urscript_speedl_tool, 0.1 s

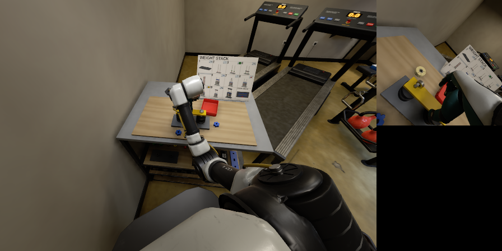R 16 461 539, 8 99 6, -6 -6 100, 42, tips 15 9 124, 15 87 126, 6 44 75, -10 40 66, -21 39 60. Base. Head -28 49. Camera 1506, 0 76 64, 100 0 0

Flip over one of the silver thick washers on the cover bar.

speedl(in_tool([0.025, 0.001, -0.018, -0.22, -0.29, -0.59]), a=5)
rq_move(172)
set_thumb([-0.001, -0.010, 0.000])
set_index([0.000, -0.041, -0.001])
set_middle([0.000, 0.000, 0.000])
set_ring([0.000, 0.000, 0.000])
set_little([0.000, 0.000, 0.000])
set_base([0.000, 0.000, 0.00])
set_head([0.00, 0.00])
